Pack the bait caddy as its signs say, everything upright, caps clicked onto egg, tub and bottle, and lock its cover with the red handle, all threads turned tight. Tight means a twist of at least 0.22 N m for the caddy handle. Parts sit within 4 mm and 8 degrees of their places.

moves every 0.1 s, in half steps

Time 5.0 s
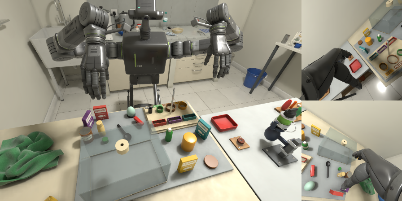C539 R464573356500600500509500400096t515488623i521606624m504606625r487607622l472604602e401562414 L573574397500600500491500600096t515512623i521394624m504394625r487393622l472396602e625564464

R499498502 L499498502
Rm500498500
Ri498500500m500481499r500489501l500498501
Ri496500500m500456485r500458494l502476507
Ri495500500m502445462r502437467l506446496
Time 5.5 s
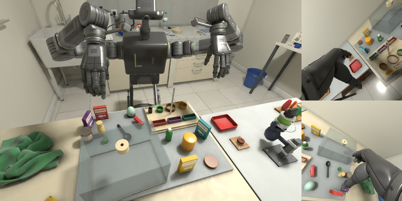C539 R464573355500600500509500400086t515488623i518605624m504573618r487578620l473590608e402562414 L573574397500600500491500600096t515512623i521394624m504394625r487393622l472396602e625564464

Rm502458456r503449447l507439468
Ri498500500m502482468r502476456l505461455
Rr501496479l501489465
Rm500499494l500501483
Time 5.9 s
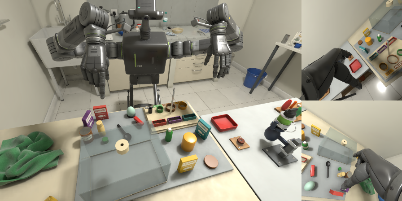C539 R464573356500600500509500400072t515488623i516605624m506544578r490540571l478539565e402562414 L573574397500600500491500600096t515512623i521394624m504394625r487393622l472396602e625564464

Ri500499500m500500496r500501495
R502510501501506503500t500506501i500494501l501500497
R509526500501514507500t500511501i500489501
R516546499502524510500t500512501i499485498r500500499
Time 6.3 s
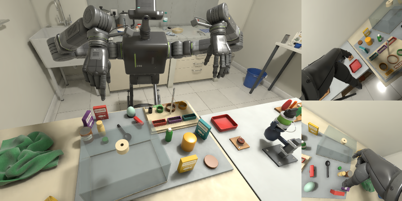C539 R465576355497600501503501400059t515496624i516596625m506544575r490540566l479539560e403562413 L573574397500600500491500600096t515512623i521394624m504394625r487393622l472396602e625564464

R521560499503530513500t500511499i499486492
R521570497504534515500t500511494i500487485
R521570497504534515500t500513485i501489485e546498480
R520572496504536515500t501511484i502490491e546482487
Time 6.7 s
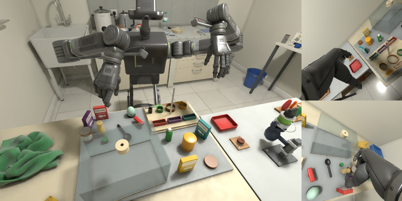C539 R470590354488599505480503402033t516512615i516578609m506544575r490540566l479539560e410563409 L573574397500600500491500600096t515512623i521394624m504394625r487393622l472396602e625564464

R517570497504536515500t501508488i502490497e552474490
R517574497503536517500t501510494i501494499e559474489
R514576498503534517500t501510498i501495500e564482487
R513578497504534515500t499502499i500495498m500500499l500500499e569486487
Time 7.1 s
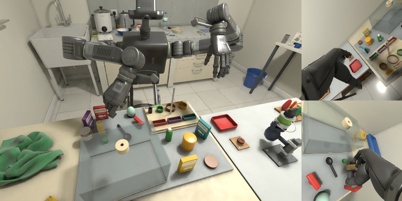C539 R473605354479597512457501410018t517523606i517569608m506544575r490540566l479539560e421558407 L574574397500600500491500600096t515512623i521394624m504394625r487393622l472396602e625564464

R510580498504534515500t500508498i502488495m500500497r500500498l500500498e573492487
R510580498504534515500t500500501i500499500m500499500r500499500l500500499e580500488
R508580497504534515500t501501501m500500501r500500501e577522485
R505570498503530513500t501502499i500500501m500500501r500500501
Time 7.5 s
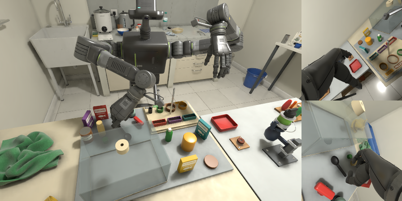C539 R475621353473594520437498423015t517525607i518566607m506543574r490540566l479539559e436559405 L574574397500600500491500600096t515512623i521394624m504394625r487393622l472396602e625564464

R503564499502526510500t500501500i499502501m500500501l500500501
R502542501501516507500t500501500
R499520502 L496496503
hold
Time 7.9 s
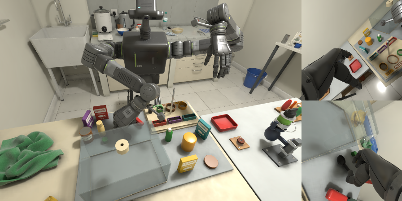C539 R475629353471593524430496429014t517527606i517567608m506543575r490540566l478539560e443565403 L573574397500600500491500600096t515512623i521394624m504394625r487393622l472396602e625564464

hold
hold
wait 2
R499496502
R498494504
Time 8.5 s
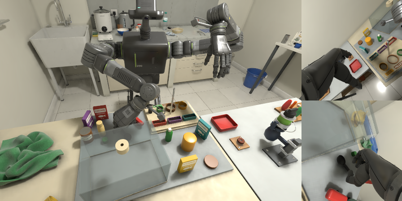C539 R475629353471593524430496429014t517527606i517567608m506543575r490540566l478539560e442565403 L573574397500600500491500600096t515512623i521394624m504394625r487393622l472396602e625564464

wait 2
R497498501
hold
R497500501
R496508503501500498500
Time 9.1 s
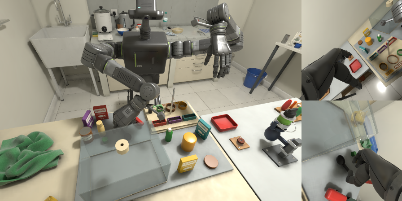C539 R475628353471593524430496429014t517527606i517567608m506543575r490540566l478539560e442565403 L573574397500600500491500600096t515512623i521394624m504394625r487393622l472396602e625564464

R496516503
R497522501
R497524501
R497522501t500503499i500497499m500500499r500500499l500500499
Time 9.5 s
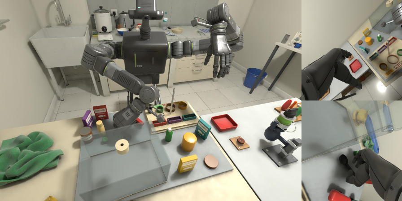C539 R475633353471593524430497429014t517527606i517567608m506543575r490540566l478539560e442567402 L573574397500600500491500600096t515512623i521394624m504394625r487393622l472396602e625564464

R497518501t500503500i500497500r500501500l501500500
R497512501t500505500i500495500r500501500
R499508502i500495500r500500501
Ri500495500m500500501
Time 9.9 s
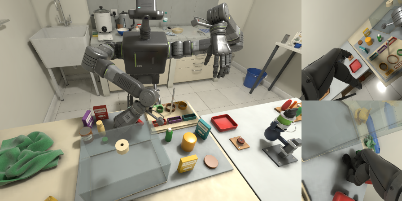C539 R475636353471593524430497429007t517531606i518563608m506543574r490541566l479539560e442569402 L573574397500600500491500600096t515512623i521394624m504394625r487393622l472396602e625564464

Ri500495500
Rt500502500i500495500
Rt500503500i500495500m500501500r500500499
Rt500503500i500495500
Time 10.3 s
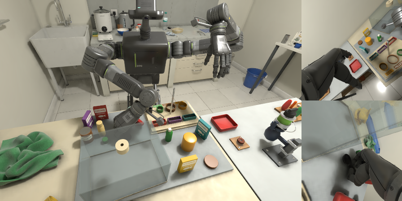C539 R475636353471593524430496429002t517534606i518559608m506543574r490540566l479539560e442569402 L573574397500600500491500600096t515512623i521394624m504394625r487393622l472396602e625564464

R498500504t501503500i501495500
Rt500500499i500498499
Rt501503498i501496497m500500498r500500498l500500498
Rt501506496i502493495m500500497r500500497
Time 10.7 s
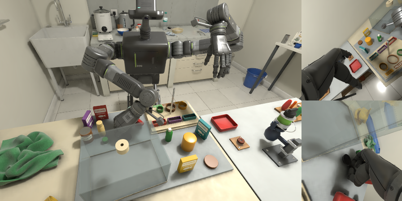C539 R475636353471593524430497429001t517534606i519557607m506544573r490540565l479539559e442569402 L573574397500600500491500600096t515512623i521394624m504394625r487393622l472396602e625564464

R502480505498500495500i501493496m500500497r500500497l500500497
R508450511493502487500t501507497i501493497m500500497r500500497
R517430520483504476500t500504498i500495498m500500497r500500497l501501498
R526430529473506464500t500502499i500497499m500500497r500500497l501501498
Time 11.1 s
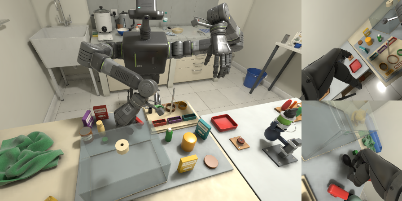C539 R478627355482597517428499430001t518534606i519557607m506544569r490540561l479540556e438564403 L574574397500600500491500600096t515512623i521394624m504394625r487393622l472396602e625564464

R534438535469508455500m500500497r500500497l500500498
R538446537466510452500t500504499m500500497l500500498
R543454539467510450500t500504498i501496498m500500497r500501498l500500498
R544462542469508451500t500505498i501495498m500500497r500501498l500501498
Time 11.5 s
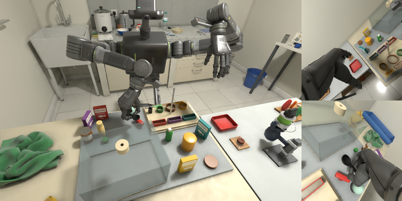C539 R487617362515599494425507434001t517534606i519557608m506544565r490540559l479540553e426558407 L573574397500600500491500600096t515512623i521394624m504394625r487393622l472396602e625564464

R546468547468508453500t501506497i501494497m500501498
R547474555466508452500t501507497m500501498r499501498l500501499
R549478558466510452500i501493496l500501499
R552484557468510453500t501508496i501492496l500501499
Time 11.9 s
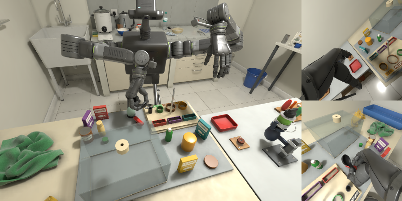C539 R498612371544585470425516436001t517534606i518557608m506545563r490541557l478542552e420557408 L573574397500600500491500600096t515512623i521394624m504394625r487393622l472396602e625564464

R548492551472508457500r500502499e509506496
R543502544478506464500t501506498i501494498e518508491
R526504529485504477500t501504499i501496499
R513502515493502487500m500500501r500500501l501499501
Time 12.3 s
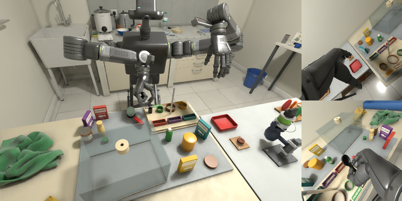C539 R507611378559569457427522436001t517534607i519556608m506545563r490543556l478542551e422558407 L574574397500600500491500600096t515512623i521394624m504394625r487393622l472396602e625564464

Rm500500502
R497498501
hold
hold
hold
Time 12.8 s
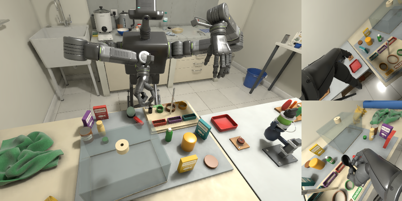C539 R507612378559568457427523436001t518534607i519556609m506545565r490543557l479541552e422559407 L573574397500600500491500600096t515512623i521394624m504394625r487393622l472396602e625564464

R498500499500502496500
R499504497501508489500
R499506493501508489500
R500506491
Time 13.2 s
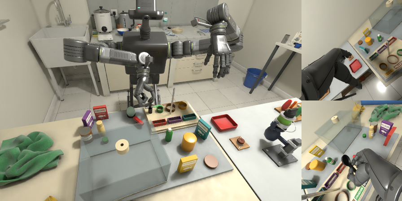C539 R507613377561565455426527439001t518534607i519556609m506545565r490543557l479541552e422560406 L573574397500600500491500600096t515512623i521394624m504394625r487393622l472396602e625564464

R498504490
R498504490
R498504490
R499504493498500499500
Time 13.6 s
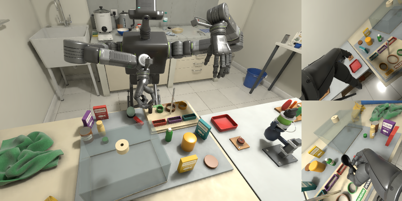C539 R507614374561565455426527439001t518534607i519556609m506545565r490543557l479541552e422562406 L573574397500600500491500600096t515512623i521394624m504394625r487393622l472396602e625564464

R497500501487500498500
R497496510477500497500
R499494515470500498500
R496494516467500499500
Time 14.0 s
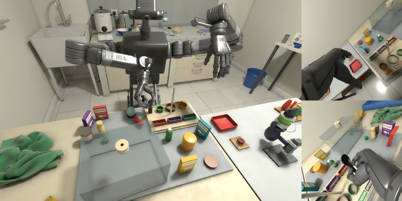C539 R507613375562557445426518435001t518534607i519556609m506545565r490543557l479541552e424562405 L573574397500600500491500600096t515512623i521394624m504394625r487393622l472396602e625564464

R497496514470500498500
R497496514474500498500
R498498513477502497500e525500495
R498498513477502497500e532488498
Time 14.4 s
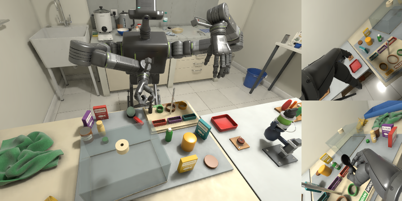C539 R507612377562545436426507433001t518534607i519556609m506545565r490543557l479541552e428563404 L573574397500600500491500600096t515512623i521394624m504394625r487393622l472396602e625564464

R498500513474500498500e539478502
R497502514471500499500e545484500
R497502514471500499500
R497506514474500498500
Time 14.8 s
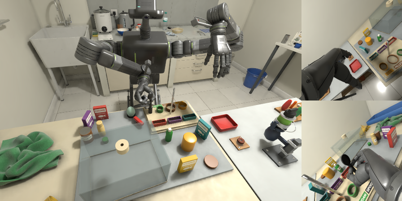C539 R507613380563532429426495433001t518534607i519556609m506545565r490543557l479541552e437560404 L573574397500600500491500600096t515512623i521394624m504394625r487393622l472396602e625564464

R496508512479500498500
R496510507487500500500
R498510504
R499510502
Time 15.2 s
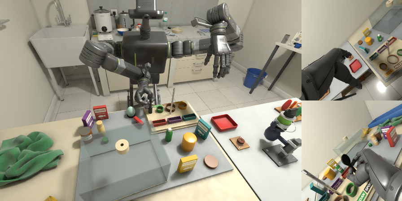C539 R507615381563526427426489433001t518534607i519556609m506545565r490543557l479541552e441563403 L573574397500600500491500600096t515512623i521394624m504394625r487393622l472396602e625564464

R499510502
R497510501
R497510501
R497510501
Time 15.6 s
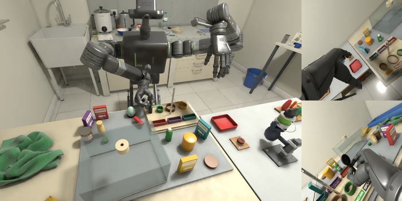C539 R507617381563527427426490433001t518534607i519556609m506545565r490543557l479541552e442565403 L573574397500600500491500600096t515512623i521394624m504394625r487393622l472396602e625564464

R499512502
hold
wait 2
Rt500502499i500497498r500500501
R497498501t500501500i500499500r500500501
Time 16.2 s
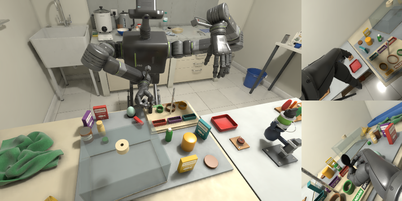C539 R507618381563527427426489433001t518534607i519556608m506545565r490543558l479541552e443566402 L573574397500600500491500600096t515512623i521394624m504394625r487393622l472396602e625564464

R497496501t500499500i500501500r500500499
Rt500498500i500502500r500500499
R499494502t500498500i500502500
R496492504t500497500i500503499
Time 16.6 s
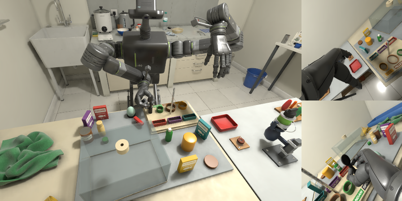C539 R507618381563527427426490433005t518532607i519559609m506545565r490542557l479541552e443566403 L573574397500600500491500600096t515512623i521394624m504394625r487393622l472396602e625564464

R478486522t499494500i499508500m500499502r500499502l500499502
R461478534502500501500i499508499m500499505l500498503
R452462516511500510500t500498500m500500506r500498506l500499505e451446518
R453450483521500520500m500500506e417412537
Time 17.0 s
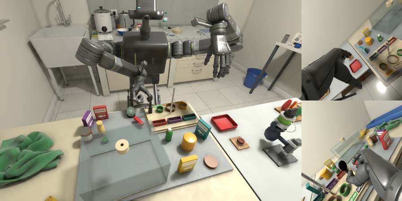C539 R500613384561533428427490433013t517527607i518567608m506544570r490541561l478539556e438561404 L573574397500600500491500600096t515512623i521394624m504394625r487393622l472396602e625564464

R450452457528500525500m500500505r500499504l500500503e395410550
R444456447530500526500r500500502e387432556
R432470448529498528500r500500502l500500502e388454558
R425474454530498526500r500500502
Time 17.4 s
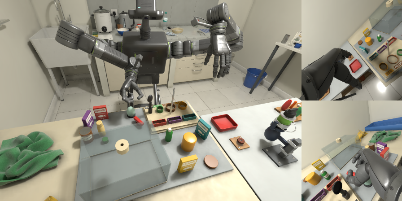C539 R488607374554557437429490430013t518528607i518567608m506544574r490540565l478539559e417547414 L573574397500600500491500600096t515512623i521394624m504394625r487393622l472396602e625564464

R415478464530498526500l501500501
R409478477530498526500e402494563
R404480490529498528500e402520554
R402484500529500528500e411530549
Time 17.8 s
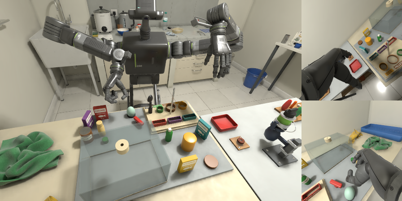C539 R470604371543577452431492428013t518528607i518567608m506544574r490540566l479539559e396546427 L573574397500600500491500600096t515512623i521394624m504394625r487393622l472396602e625564464

R400488508530500529500e420538545
R403488514529498528500
R407490521529498528500e444530541
R408492528529498528500e452530539
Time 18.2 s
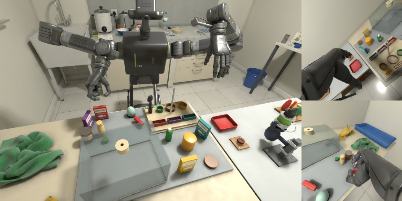C539 R450603374527591469433495426013t518528607i518567608m506544574r490540566l479539559e382552436 L573574397500600500491500600096t515512623i521394624m504394625r487393622l472396602e625564464

R411494531530498529500
R413494535530498529500
R416494539529500528500e471526526
R419496542527500527500
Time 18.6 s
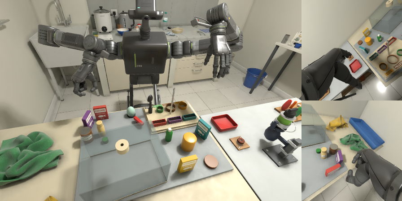C539 R432602382510599489434498425013t518528607i518567608m506544574r490540566l479539559e375557443 L573574397500600500491500600096t515512623i521394624m504394625r487393622l472396602e625564464

R431502539522500522500
R445502530518498518500
R468502520513500511500
R487500509504500504500
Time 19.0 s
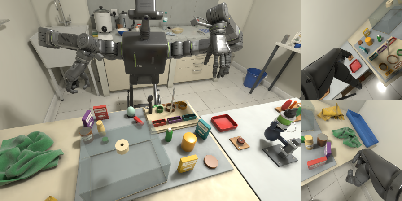C539 R422603388500600500435500424013t518528607i518567608m506544574r490540566l479539559e371561447 L573574397500600500491500600096t515512623i521394624m504394625r487393622l472396602e625564464

R499498502
hold
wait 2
B501501501
B508505510
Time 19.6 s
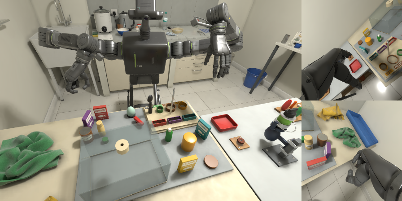C539 R422603388500600499435500424013t518528607i518567608m506544574r490540566l479539559e371561447 L573574397500600500491500600096t515512623i521394624m504394625r487393622l472396602e625564464

B520513526
B533521544
B541527554
B543529556
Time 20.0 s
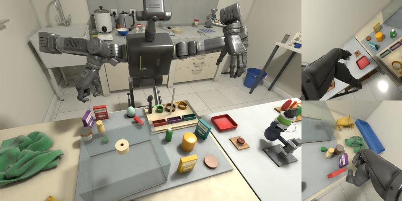C539 R445603369500600499444500417013t518528607i518567608m506544574r490540566l479539559e388561423 L594574395500600500479500598096t515512623i521394624m504394625r487393622l472396602e638564468

B538526549
B527518537
B513509519
hold
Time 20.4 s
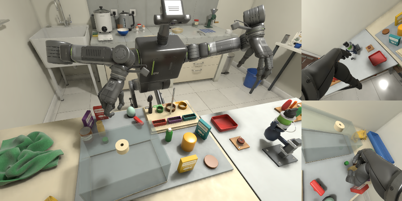C539 R472603353499600500453499411013t518528607i518567608m506544574r490540566l479539559e407561400 L617574395499600500469499595096t515512623i521394624m504394625r487393622l472396602e651564473

hold
hold
hold
hold
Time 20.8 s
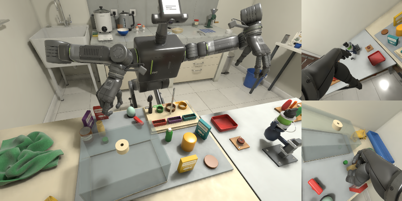C539 R469603354500600499453500412013t518528607i518567608m506544574r490540566l479539559e406561401 L614574396500600500469500595096t515512623i521394624m504394625r487393622l472396602e650564473

hold
hold
hold
hold
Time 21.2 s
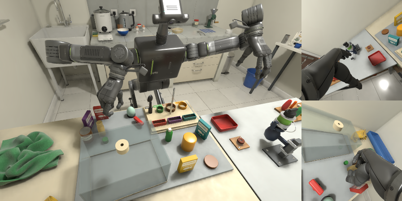C539 R470603354500600499453500412013t518528607i518567608m506544574r490540566l479539559e406561401 L615574396500600500469500595096t515512623i521394624m504394625r487393622l472396602e650564473

hold
hold
R500486504e499510493 L498486504e501504489
R499468506498500499500e499512488 L496468507498500499500e499502479
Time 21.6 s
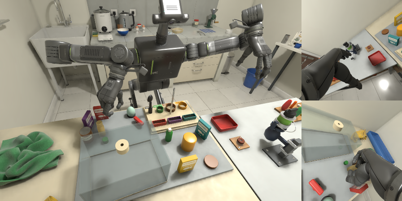C539 R470602354500600499453499412013t518528607i518567608m506544574r490540566l479539559e406562400 L615573396500600500469500595096t515512623i521394624m504394625r487393622l472396602e650564472

R497450505e501508485 L496450507e496496471
R498442504498500499500e504496488 L499440506498500499500e495484470
R499446502e507488490 L500446504e490480475
R500460500e505484494 L500462500e493480483
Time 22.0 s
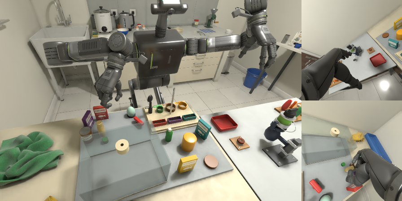C539 R470592355501600498453499412013t518528607i518567608m506544574r490540566l479539559e407562398 L614562397500600499469501595096t515512623i521394624m504394625r487393622l472396602e649562467

R500462500e506484496 L501464498e489482486
R500464500e506482496 L501464498502500501500e489480486
R500474500502500501500e507490495 L501472498e491490487
R501490498e508506493 L499490497e492506480
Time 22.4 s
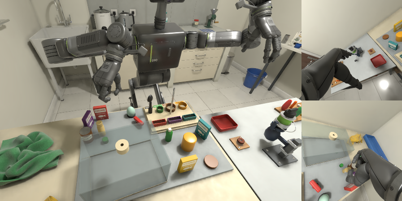C539 R470585354500600499453499412013t518528607i518567608m506544574r490540566l479539559e408558398 L615556396500600500469500595096t515512623i521394624m504394625r487393622l472396602e647558464

Re505512494 L501500498e495512484
hold
L499496502
hold
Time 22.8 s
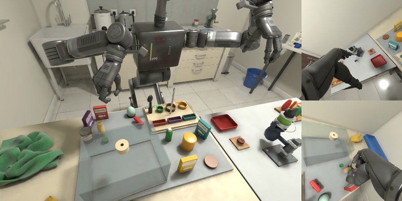C539 R470586354500600500453500412013t518528607i518567608m506544574r490540566l479539559e409560397 L615556395500600500469500595096t515512623i521394624m504394625r487393622l472396602e647560462

hold
R499498502t500499501i499501503m500500501
Rt500492509i499510512m499501514
Rt500478517i501525517m498515536
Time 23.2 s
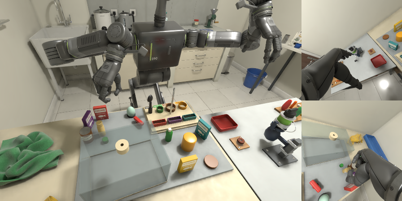C539 R470586354500600499453499412016t518526609i517570613m506543577r490540566l479539559e409560397 L615556396500600500469500595096t515512623i521394624m504394625r487393622l472396602e647560462

Rt499468515i505533512m499546547
Rt500469507i507526504m501559536
Rt498481500m502543514
Rt498492498i503504499m502524501
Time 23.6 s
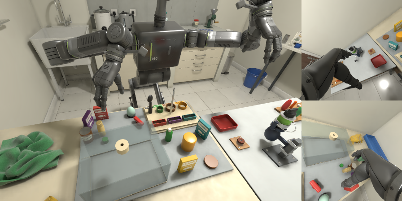C539 R470586354500600499453499412096t517490624i523605625m506598626r490540566l479539559e409560397 L615556396500600500469500595096t515512623i521394624m504394625r487393622l472396602e647560462

Ri501501500
Rm500505500
hold
hold
hold
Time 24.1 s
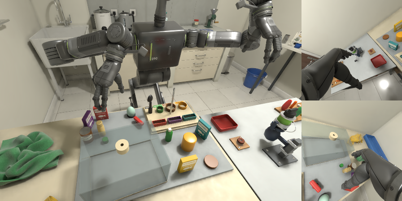C539 R470586354500600499453499412096t515488623i524606624m506607625r490540566l479539559e409560397 L615556396500600500469500595096t515512623i521394624m504394625r487393622l472396602e647560462

hold
hold
R477512497t500511502i500495501m500495500e479498521
R453530490500498500500t500517502i500490501m500489500e460504540
R430544483500496500500t500516501i500488501m500488500
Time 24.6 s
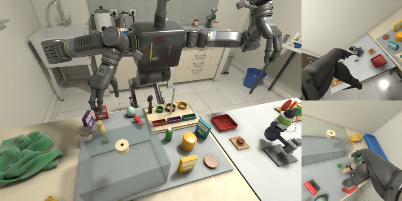C539 R464589352500600499454499411083t515500625i524598626m506599625r490540566l479539559e405560400 L615556396500600500469500595096t515512623i521394624m504394625r487393622l472396602e647560462

R421554479t500512500i500489500m500488500
R416560476500496500500t499504500i500489500m500488500
R418564477500496500500t500506500i500499500m500498500
R425564476500496500500t500509500i500498500m500497500r500500499l500500499
